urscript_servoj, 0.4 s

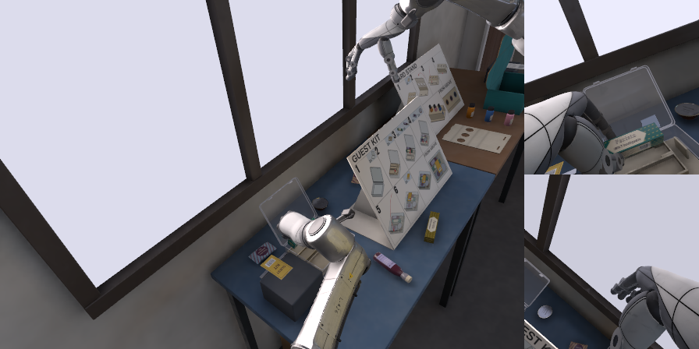R joints 66 87 -30 99 -95 87 -151, 576 -382 420, 0 0 -100, 100 0 0, 104, tips 9 -10 133, 25 112 135, 7 113 135, -11 113 131. L joints 47 27 -66 111 5 -72 87, 630 -54 87, 22 -32 -92, -96 7 -25, 10, tips 16 -33 134, 17 -68 135, 7 -48 68, -11 -47 60. Torso joints 666. Base. Camera 234 458 780, 56 -58 -59, -78 -60 -15
servoj([1.1508, 1.5237, -0.5316, 1.7245, -1.6500, 1.5195, -2.6411]) # right
rq_move(0) # right
set_thumb([0.009, -0.010, 0.133]) # right
set_index([0.025, 0.112, 0.135]) # right
set_middle([0.007, 0.113, 0.135]) # right
set_ring([-0.011, 0.113, 0.131]) # right
servoj([0.8154, 0.4791, -1.1453, 1.9320, 0.0925, -1.2488, 1.5268]) # left
rq_move(232) # left
set_thumb([0.016, -0.033, 0.134]) # left
set_index([0.017, -0.068, 0.135]) # left
set_middle([0.007, -0.048, 0.068]) # left
set_ring([-0.011, -0.047, 0.060]) # left
set_torso([0.666])
set_base([0.000, 0.000, 0.0000])

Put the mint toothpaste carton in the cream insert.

servoj([1.1495, 1.5234, -0.5319, 1.7255, -1.6510, 1.5178, -2.6404]) # right
servoj([0.7824, 0.4457, -1.1758, 1.9283, 0.0310, -1.2647, 1.5495]) # left
rq_move(255) # left
set_thumb([0.017, -0.048, 0.129]) # left
set_index([0.019, -0.053, 0.130]) # left
set_ring([-0.011, -0.046, 0.061]) # left
set_base([0.000, 0.000, -0.0001])
